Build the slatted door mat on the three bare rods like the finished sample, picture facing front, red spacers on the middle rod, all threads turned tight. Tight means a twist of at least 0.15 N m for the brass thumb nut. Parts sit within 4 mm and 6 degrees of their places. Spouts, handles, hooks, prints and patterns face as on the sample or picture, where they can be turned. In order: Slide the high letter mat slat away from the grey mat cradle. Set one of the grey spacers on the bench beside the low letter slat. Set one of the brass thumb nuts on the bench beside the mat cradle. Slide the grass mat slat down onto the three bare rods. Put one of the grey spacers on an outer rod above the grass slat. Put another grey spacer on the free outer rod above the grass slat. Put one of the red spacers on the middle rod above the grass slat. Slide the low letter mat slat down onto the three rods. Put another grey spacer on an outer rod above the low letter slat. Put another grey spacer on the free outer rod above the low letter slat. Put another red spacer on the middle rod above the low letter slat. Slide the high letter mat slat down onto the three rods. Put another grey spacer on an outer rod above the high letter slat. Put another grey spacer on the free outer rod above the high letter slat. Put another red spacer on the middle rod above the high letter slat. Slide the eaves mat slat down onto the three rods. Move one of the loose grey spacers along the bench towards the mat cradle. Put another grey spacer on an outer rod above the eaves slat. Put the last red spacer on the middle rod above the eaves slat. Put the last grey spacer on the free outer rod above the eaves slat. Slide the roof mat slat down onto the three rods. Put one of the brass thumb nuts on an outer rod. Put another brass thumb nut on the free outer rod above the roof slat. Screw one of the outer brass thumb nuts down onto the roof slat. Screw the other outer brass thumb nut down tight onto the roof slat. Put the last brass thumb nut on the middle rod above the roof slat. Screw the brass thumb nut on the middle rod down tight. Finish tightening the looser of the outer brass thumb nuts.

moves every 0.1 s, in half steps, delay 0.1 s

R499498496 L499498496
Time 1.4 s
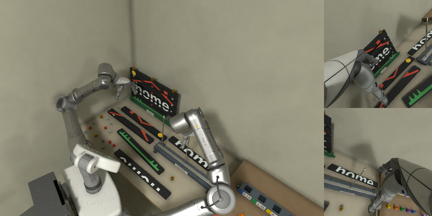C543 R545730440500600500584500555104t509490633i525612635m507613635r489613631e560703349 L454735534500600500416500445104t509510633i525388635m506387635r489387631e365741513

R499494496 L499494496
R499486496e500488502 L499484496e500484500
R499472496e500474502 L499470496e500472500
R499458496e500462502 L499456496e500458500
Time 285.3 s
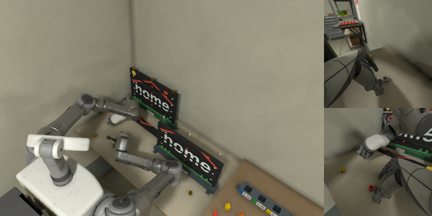C543 R436808496453587517534500594015t516529622i518573623m507547580r489543571e518756407 L422808544468587538577500564015t516472622i517427624m507453580r489457571e399725496

R482534504 L487532513
R486528501e480516503 L488526511
R488522501 L491518506
R494514499t500503500i500497500 L495512503t501497500i501504500
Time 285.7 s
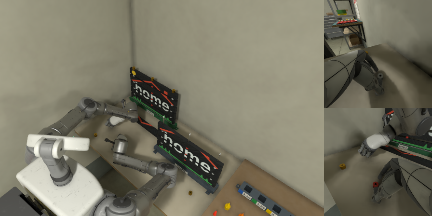C543 R432815498453587517534500594015t516529622i518573623m507547580r489543571e514760407 L420815548468587538577500564015t516472622i517427624m507453580r489457571e400731494

R496508499t501504500i500496500 L496506501t501495500i501505500
Rt501504500i500496500 Li501506500
R500500498t501504500i501496500 Lt501496500i500505500
Rt501504500i501496500 L500500498t501496500i500505500
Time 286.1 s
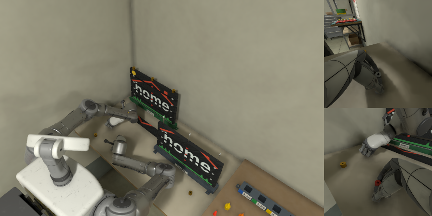C543 R431816498453587517534500594009t517533622i518569623m507547580r489543571e513761407 L419816548468587538577500564008t517467622i519432624m507453580r489457571e401732494

R500500498t501504500i501496500 Lt500496500i500505500
Rt501504500i500496500 Lt500499500i500502499
Rt500501500i500499500m500500499 Lt500496499i501504498m500500497r500500497
Rt500503499i500496498m500500497r500501498 L500502498t500496498
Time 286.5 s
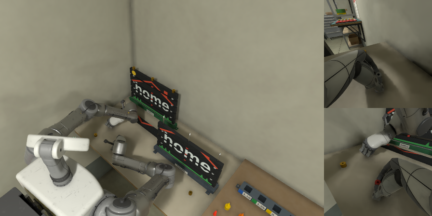C543 R431816498453587517534500594005t517536622i519566624m507547580r489543571e513761407 L419816548468587539577500564006t517466622i519434624m507453579r489457571e401732494

Rt500504499m500500496r500500497 Lt500495499i501505498m500500496r500500497
Rt500505499i500495498r500500497 Lt500495499m500500497r500500497
Rt500505499m500500497r500500497
Rt500505499m500500497r500500497 Lt500496499m500500497r500500497
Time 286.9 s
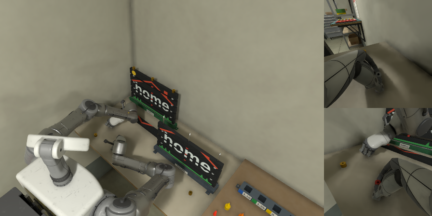C543 R431817498453587517534500594004t517536622i518566623m507547576r489543568e513761407 L419817549468587539577500564005t517465622i519435623m507453575r489456567e401732494

R502494498 L499494496e512498497
R502484498500498502500t500504499m500500497r500501497 L499482496t500496499m500500497r500499497
R505466495t500504499i501496499m500500497 L504464489500494500500i500504499m500500497
R512448489500496500500t500502499i501498499m500501498 L511448477500486500500t500498500i500503500m500500499r500498499
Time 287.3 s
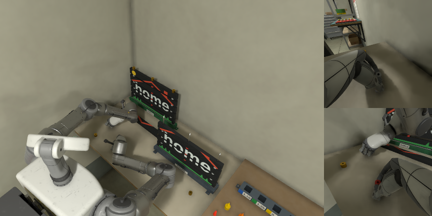C543 R432815498453586517534500594004t517536622i518566623m507547573r489544565e514759407 L419815548468587538577500564005t517465622i519435623m507453572r489456564e400729495

R524432480500492500500t500502499m500501500r500501500e546448502 L523436464500476500500i500503499m500500501r500499501
R538420471500488500500t500502499i500497499e562434494 L534430449500466500500m500500502e530462497
R549414464500486500500m500500501r500500501e573424485 L541426437498458500500t500497499i501504498e543446492
R552412459500484500500e573418479 L544422432498452500500t500496499e545442490
